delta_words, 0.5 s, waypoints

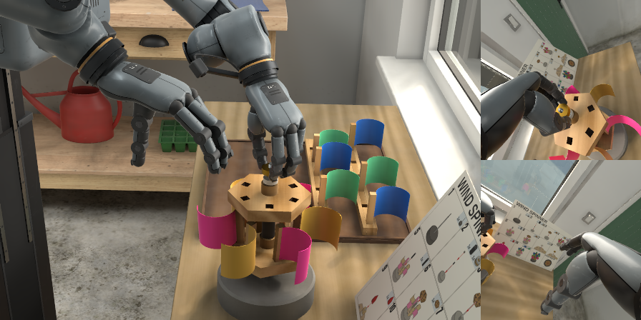R -69 433 832, 21 98 -7, 93 -22 -29, 96, tips 17 -13 122, 29 106 123, 6 107 125, -18 107 121. L 60 558 1037, 2 100 -2, -56 3 83, 21, tips 18 -26 123, 25 -64 125, 6 -63 124, -13 -40 62. Base. Camera 812, 1 47 88, 100 -2 0

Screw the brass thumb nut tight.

R right 0t500500500i500500500m500500500r500500500 L left 1 down 1 away 2 cw 64 tipleft 1 close 15t500487497i499510497m500508497r500499496 B500500500
